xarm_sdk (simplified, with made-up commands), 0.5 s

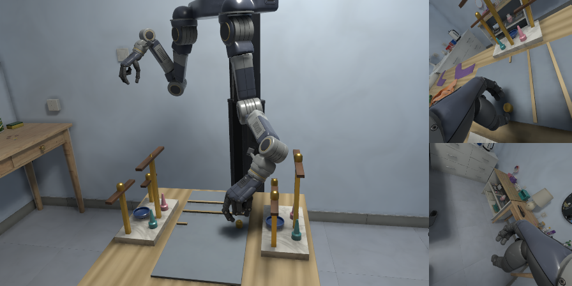R 331 -330 393, 0 0 -100, 100 0 0, 30, tips 15 24 125, 24 70 126, 7 69 125, -10 40 66, -21 39 59. L 308 503 51, 0 0 -100, -98 22 0, 36, tips 15 -21 124, 24 -72 125, 6 -72 125, -10 -40 66, -21 -39 60. Base. Camera 803 1185 605, -49 -80 -34, -84 54 -5
right.set_servo_cartesian([331.4, -329.6, 393.3, -179.8, 0.2, 89.9])
right.set_gripper_position(269)
right.move_thumb(15.3, 23.9, 124.6)
right.move_index(23.5, 69.6, 125.6)
right.move_middle(6.5, 69.0, 125.1)
right.move_ring(-9.6, 39.9, 66.1)
right.move_little(-21.0, 39.3, 59.4)
left.set_servo_cartesian([307.6, 502.8, 51.5, -180.0, 0.2, -102.4])
left.set_gripper_position(319)
left.move_thumb(14.9, -21.3, 124.5)
left.move_index(23.8, -72.2, 125.1)
left.move_middle(6.4, -72.3, 125.0)
left.move_ring(-9.8, -40.1, 66.3)
left.move_little(-21.5, -39.4, 60.0)
base.move(0.0, 0.0, 0.0)

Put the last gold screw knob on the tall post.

right.set_servo_cartesian([331.4, -329.4, 393.4, -179.7, 0.2, 89.9])
right.move_index(23.5, 69.7, 125.6)
right.move_middle(6.5, 68.9, 125.1)
right.move_ring(-9.7, 39.8, 66.1)
right.move_little(-21.6, 39.3, 59.5)
left.set_servo_cartesian([307.5, 503.1, 23.6, -180.1, 0.1, -102.4])
left.set_gripper_position(318)
left.move_thumb(15.0, -21.0, 124.5)
left.move_index(23.8, -72.6, 125.3)
left.move_middle(6.5, -72.3, 125.1)
left.move_ring(-9.6, -40.2, 66.4)
left.move_little(-21.3, -39.5, 60.1)
base.move(0.1, -0.1, 0.0)
